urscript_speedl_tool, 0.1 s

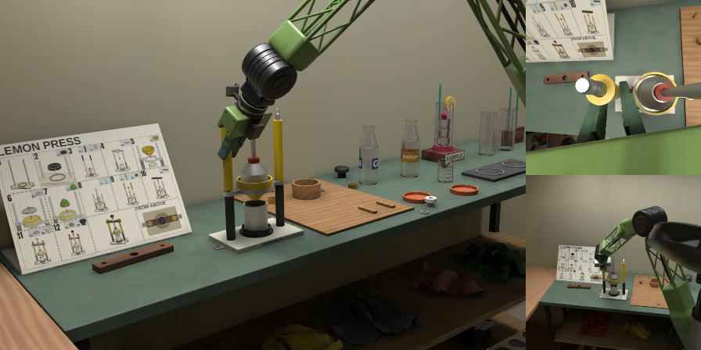R -95 325 1403, -43 82 38, 66 0 75, 20. Base. Camera 536, -1 25 97, 100 3 0

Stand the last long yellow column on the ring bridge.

speedl(in_tool([-0.009, -0.002, 0.015, 0.00, 0.00, 0.00]), a=5)
rq_move(231)
set_base([0.000, 0.000, 0.00])
